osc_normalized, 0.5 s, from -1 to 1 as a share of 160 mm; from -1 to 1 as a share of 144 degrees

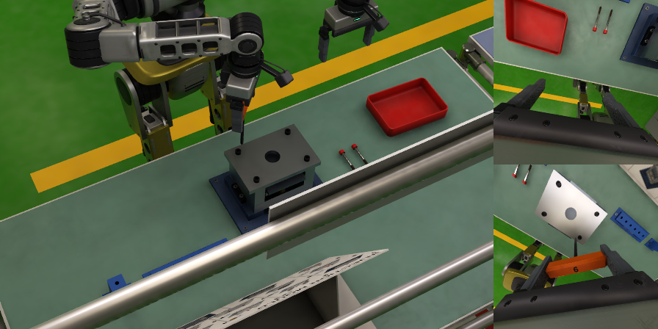R 440 -105 1189, -1 0 -100, 66 -75 0, 89. L 371 224 1131, 0 0 -100, -11 -99 0, 110. Base. Camera 1295 -699 2374, -49 35 -80, 56 83 2

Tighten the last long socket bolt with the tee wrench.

[0.019, -0.054, -0.026, 0.000, -0.003, 0.000, -0.44, 0.000, 0.000, 0.000, 0.000, 0.000, 0.000, -1.00, 0.000, 0.000, 0.000]
